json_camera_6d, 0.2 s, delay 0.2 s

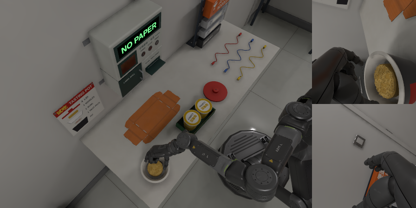R 638 -563 900, -95 -28 15, 31 -72 62, 96, tips 15 -12 123, 21 106 124, 4 106 125, -13 107 122, -28 104 102. L -3 284 1000, -21 87 45, 93 33 -19, 55, tips 16 1 124, 15 -95 125, 6 -43 72, -10 -41 64, -22 -39 58. Base. Camera 1124, 0 -50 -87
{"right": {"position": [0.638, -0.563, 0.900], "rotation": [0.069, -0.638, -0.767, 0.311, -0.717, 0.624], "gripper": 0.096, "thumb": [0.015, -0.012, 0.123], "index": [0.021, 0.106, 0.124], "middle": [0.004, 0.106, 0.125], "ring": [-0.013, 0.107, 0.122], "little": [-0.028, 0.104, 0.102]}, "left": {"position": [-0.003, 0.284, 1.000], "rotation": [0.310, -0.373, 0.874, 0.926, 0.325, -0.190], "gripper": 0.055, "thumb": [0.016, 0.001, 0.124], "index": [0.015, -0.095, 0.125], "middle": [0.006, -0.043, 0.072], "ring": [-0.010, -0.041, 0.064], "little": [-0.022, -0.039, 0.058]}, "base": [0.000, 0.000, 0.000]}

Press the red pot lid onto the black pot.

{"right": {"position": [0.637, -0.564, 0.901], "rotation": [0.068, -0.639, -0.766, 0.312, -0.716, 0.625], "gripper": 0.096, "thumb": [0.015, -0.012, 0.123], "index": [0.021, 0.106, 0.124], "middle": [0.004, 0.106, 0.125], "ring": [-0.013, 0.107, 0.122], "little": [-0.028, 0.104, 0.102]}, "left": {"position": [0.006, 0.201, 1.003], "rotation": [0.435, -0.314, 0.844, 0.849, 0.454, -0.269], "gripper": 0.055, "thumb": [0.016, 0.002, 0.124], "index": [0.015, -0.094, 0.125], "middle": [0.006, -0.043, 0.074], "ring": [-0.010, -0.040, 0.066], "little": [-0.021, -0.039, 0.059]}, "base": [0.000, 0.000, 0.000]}
